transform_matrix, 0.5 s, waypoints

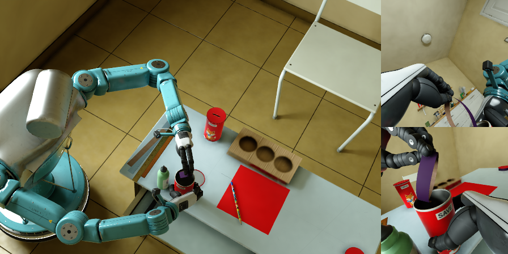R 693 137 67, -48 67 -57, 81 59 0, 64, tips 15 8 124, 21 87 125, 4 88 125. L 703 133 209, 63 -63 -46, -33 33 -89, 0, tips 15 -44 124, 24 -50 125, 5 -49 124. Camera 1012 -573 1669, -22 49 -84, 86 51 7
right matrix: -0.337 0.811 -0.479 0.693 0.463 0.585 0.665 0.137 0.819 0.002 -0.573 0.067; gripper: 0.064; thumb: 0.015 0.008 0.124; index: 0.021 0.087 0.125; middle: 0.004 0.088 0.125
left matrix: -0.707 -0.329 0.626 0.703 -0.707 0.326 -0.628 0.133 0.003 -0.886 -0.463 0.209; gripper: 0.000; thumb: 0.015 -0.044 0.124; index: 0.024 -0.050 0.125; middle: 0.005 -0.049 0.124

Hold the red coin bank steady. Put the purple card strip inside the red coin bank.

right matrix: -0.337 0.811 -0.479 0.693 0.463 0.586 0.665 0.137 0.820 0.003 -0.573 0.067; gripper: 0.049; thumb: 0.015 0.019 0.124; index: 0.021 0.080 0.125; middle: 0.004 0.083 0.125
left matrix: -0.705 -0.423 0.569 0.695 -0.709 0.414 -0.571 0.139 0.006 -0.806 -0.592 0.165; thumb: 0.018 -0.066 0.114; index: 0.020 -0.036 0.119; middle: 0.005 -0.042 0.121
